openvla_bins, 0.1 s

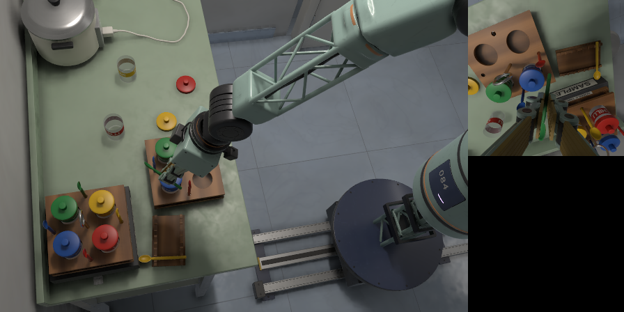R -163 46 1139, -47 38 80, -25 81 -53, 7. Camera 1267, 12 -38 -92

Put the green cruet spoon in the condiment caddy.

129 117 128 126 119 140 10
